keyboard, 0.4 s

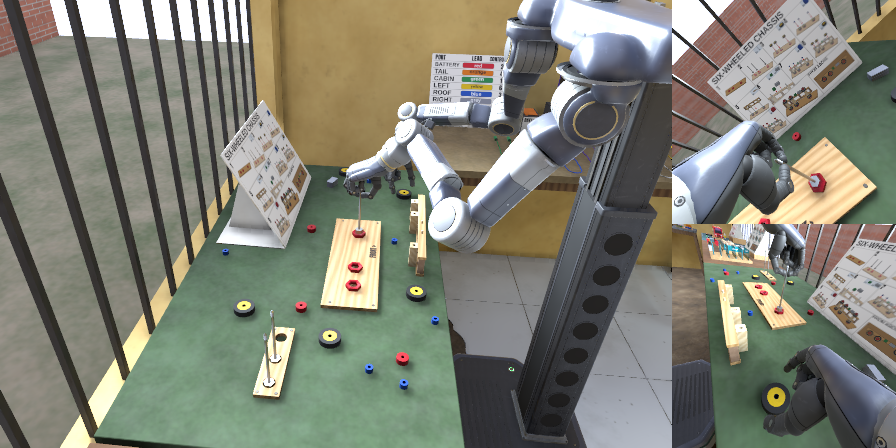R 222 741 1401, 25 91 -34, -77 -3 -63, 47, tips 15 4 125, 15 89 125, 6 44 74, -10 40 66, -22 39 60. L 70 651 1156, -9 100 2, 96 9 -25, 0, tips 17 -37 106, 19 -52 108, 7 -45 63, -10 -42 56, -22 -42 51. Base. Camera 776, 1 53 85, 100 -1 0

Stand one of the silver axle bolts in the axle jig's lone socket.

R> x1 L> f3 s1
